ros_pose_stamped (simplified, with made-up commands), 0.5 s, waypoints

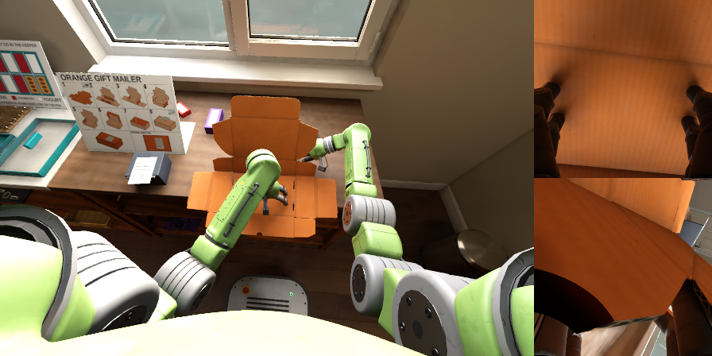R 593 -42 44, 0 84 -54, -36 50 79, 12, tips 19 -15 147, 18 13 147, -18 14 146, -18 -15 147. L 418 35 16, 12 -1 -99, -11 99 -2, 126, tips 19 74 146, 18 -73 147, -18 -74 146, -18 76 146. Base. Head 4 59. Camera 98 5 700, 51 4 -86, 8 -100 0
right_pose: {position: {x: 0.5931, y: -0.0423, z: 0.0443}, orientation: {x: -0.160, y: 0.862, z: 0.472, w: 0.088}}
right_gripper: {position: 0.0122}
right_thumb: {thumb_x: 0.0187, thumb_y: -0.0147, thumb_z: 0.1469}
right_index: {index_x: 0.0184, index_y: 0.0135, index_z: 0.1466}
right_middle: {middle_x: -0.0184, middle_y: 0.0143, middle_z: 0.1463}
right_ring: {ring_x: -0.0184, ring_y: -0.0151, ring_z: 0.1467}
left_pose: {position: {x: 0.4179, y: 0.0353, z: 0.0164}, orientation: {x: -0.054, y: 0.997, z: -0.009, w: 0.060}}
left_gripper: {position: 0.1261}
left_thumb: {thumb_x: 0.0185, thumb_y: 0.0738, thumb_z: 0.1464}
left_index: {index_x: 0.0184, index_y: -0.0734, index_z: 0.1468}
left_middle: {middle_x: -0.0184, middle_y: -0.0740, middle_z: 0.1462}
left_ring: {ring_x: -0.0184, ring_y: 0.0759, ring_z: 0.1457}
base: {forward: 0.0000, left: 0.0000, turn_left: 0.000}
head: {pan: 0.078, tilt: 1.028}

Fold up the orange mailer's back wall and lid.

right_pose: {position: {x: 0.5578, y: -0.0419, z: 0.0554}, orientation: {x: -0.141, y: 0.890, z: 0.429, w: 0.067}}
right_gripper: {position: 0.0157}
right_thumb: {thumb_x: 0.0187, thumb_y: -0.0148, thumb_z: 0.1470}
right_index: {index_x: 0.0184, index_y: 0.0181, index_z: 0.1472}
right_middle: {middle_x: -0.0184, middle_y: 0.0146, middle_z: 0.1464}
right_ring: {ring_x: -0.0184, ring_y: -0.0145, ring_z: 0.1464}
left_pose: {position: {x: 0.4426, y: 0.0362, z: 0.0070}, orientation: {x: -0.055, y: 0.998, z: 0.001, w: 0.042}}
left_gripper: {position: 0.1216}
left_thumb: {thumb_x: 0.0185, thumb_y: 0.0736, thumb_z: 0.1467}
left_index: {index_x: 0.0184, index_y: -0.0738, index_z: 0.1467}
left_middle: {middle_x: -0.0184, middle_y: -0.0712, middle_z: 0.1473}
left_ring: {ring_x: -0.0184, ring_y: 0.0691, ring_z: 0.1487}
base: {forward: 0.0004, left: -0.0006, turn_left: 0.000}
head: {pan: 0.078, tilt: 1.026}
